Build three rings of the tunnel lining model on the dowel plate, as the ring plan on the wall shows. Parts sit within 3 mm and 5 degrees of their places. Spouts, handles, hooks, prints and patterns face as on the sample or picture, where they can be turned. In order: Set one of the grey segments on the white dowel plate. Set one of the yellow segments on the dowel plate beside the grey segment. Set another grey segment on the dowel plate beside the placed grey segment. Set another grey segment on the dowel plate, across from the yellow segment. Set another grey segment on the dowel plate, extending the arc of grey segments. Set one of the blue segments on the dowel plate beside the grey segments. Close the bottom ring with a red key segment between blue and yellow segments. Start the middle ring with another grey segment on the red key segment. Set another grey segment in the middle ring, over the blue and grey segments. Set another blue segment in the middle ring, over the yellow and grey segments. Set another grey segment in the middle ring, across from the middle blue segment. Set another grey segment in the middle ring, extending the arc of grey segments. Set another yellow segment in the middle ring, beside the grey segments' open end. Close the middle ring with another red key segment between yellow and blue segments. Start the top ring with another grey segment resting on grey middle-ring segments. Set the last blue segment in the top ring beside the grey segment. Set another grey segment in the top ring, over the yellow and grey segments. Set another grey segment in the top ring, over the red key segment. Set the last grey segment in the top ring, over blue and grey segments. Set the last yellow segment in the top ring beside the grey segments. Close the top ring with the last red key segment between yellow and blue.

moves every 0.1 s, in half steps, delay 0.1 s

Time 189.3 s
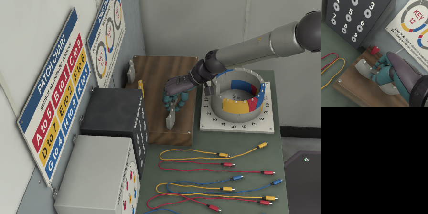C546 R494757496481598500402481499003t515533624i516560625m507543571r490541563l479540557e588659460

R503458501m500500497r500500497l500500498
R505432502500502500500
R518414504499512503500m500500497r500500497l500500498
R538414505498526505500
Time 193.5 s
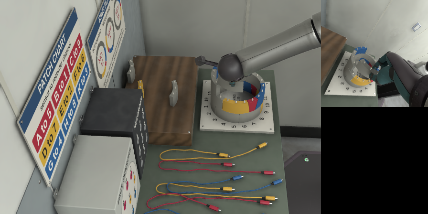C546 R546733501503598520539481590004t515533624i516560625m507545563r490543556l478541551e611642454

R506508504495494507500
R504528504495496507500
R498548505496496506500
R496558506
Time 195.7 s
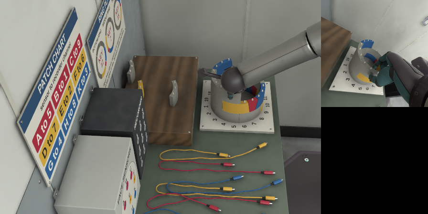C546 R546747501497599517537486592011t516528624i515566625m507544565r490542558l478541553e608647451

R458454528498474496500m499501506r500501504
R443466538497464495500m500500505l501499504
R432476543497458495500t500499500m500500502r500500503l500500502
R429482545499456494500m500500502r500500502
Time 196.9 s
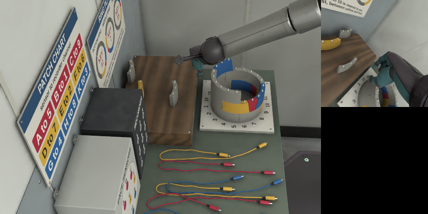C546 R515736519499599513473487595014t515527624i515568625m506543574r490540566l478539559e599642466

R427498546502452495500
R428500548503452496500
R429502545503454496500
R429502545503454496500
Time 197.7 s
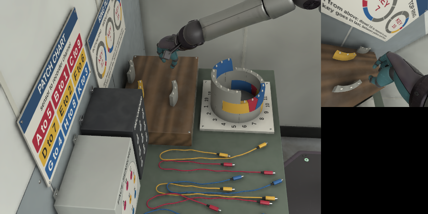C546 R490737534498599516428488568014t515527624i515568625m506543574r490540566l478539559e587644486

R429512545505454497500
R429512545505454497500
R429514545505454497500
R429516547505454497500
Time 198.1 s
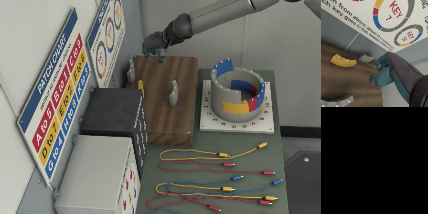C546 R478739541496598519412488546014t515527624i515568625m506543574r490540566l478539559e581647501

R429516545504454500500
R429518545504454500500
R432520543504456500500
R440522541504460500500
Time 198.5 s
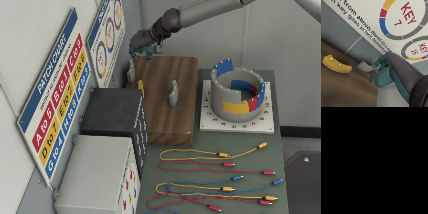C546 R465742548493598520403488521014t515527624i515568625m506543574r490540566l478539559e576656520

R460528531503472501500
R477532521503482501500
R491530509501492502500
R496522502
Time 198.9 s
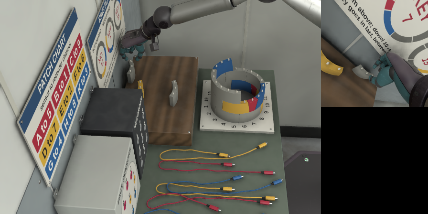C546 R457746554489597521401489503014t515527624i515568625m506543574r490540566l478539559e573668533

hold
hold
hold
hold
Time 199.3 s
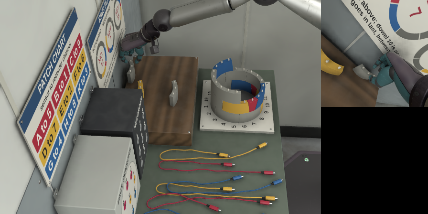C546 R456749554488597521401488501014t515527624i515568625m506543574r490540566l478539559e572670534

hold
hold
R504498498
hold
R504498498
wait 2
R503506501
R501516502
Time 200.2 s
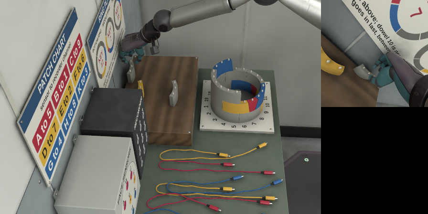C546 R456749554488597521401488501014t515527624i515568625m506543574r490540566l478539559e572670533

R501530502
R501538502
R503536501
R503528501
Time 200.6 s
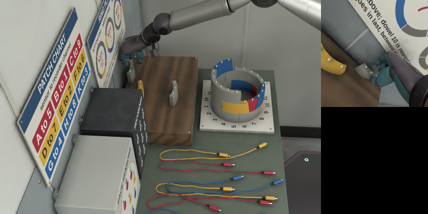C546 R456753554489597521401488501014t515527624i515568625m506543574r490540566l478539559e571673533

R503518501
hold
hold
hold
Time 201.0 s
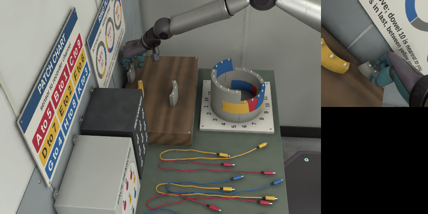C546 R456757554488597521401488501014t515527624i515568625m506543574r490540566l478539559e571675533

Rt500504500i500496500
hold
hold
Rt500503500i500496500
Ri500496500
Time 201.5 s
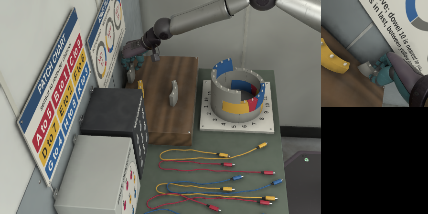C546 R456757554488597521401488501008t515530624i516564625m506543574r490540566l478539559e571675533

Rt500503500i500496500
Rt500503500i500496500
R502498499i500501500
Rt500501500i500497499
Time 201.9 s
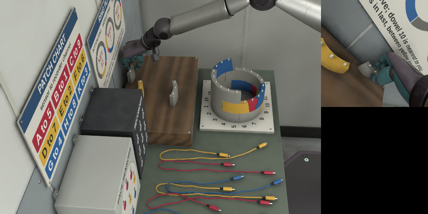C546 R456757554488597521401488501004t515533624i515561626m506543574r490540566l478539559e571675533

Rt500505499i501493498m500500498r500500498l501500499
Rt501509497i502488496m500500497r500500497l501500497
Rt501510497m500500497
R503496501t501511497i502489497m500500497r500500497
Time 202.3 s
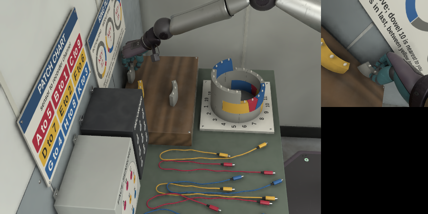C546 R456757554488597521401488501003t515533624i516559625m506543573r490540565l479540558e571675533

R504488500m500500497r500500497l500500498
R507476496i501490497m500500497l500500498
R527462487500506500500m500500497r500500497l500501498
R554454473500514500500
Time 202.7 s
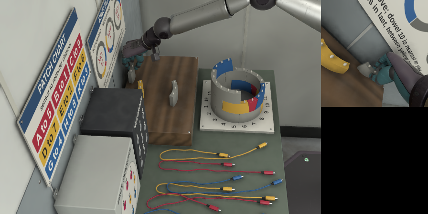C546 R456756554489597521401488501003t515533624i516559625m506543569r490540561l479540555e571674533

R584450458500524500500m500500497r500501497l500501498
R603448450500530500500
R615448449500534500500m500500497r500501498l500501498
R620448449500536500500
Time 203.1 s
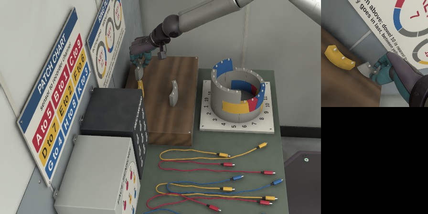C546 R467749548491597522401488512003t515533624i516559625m507544566r490541558l479541553e575657522

R623450447500538500500m500501498r499501498l500501498e561420355
R622452445500538500500e568434358
R624456444500538500500e572446367
R624460444502538499500
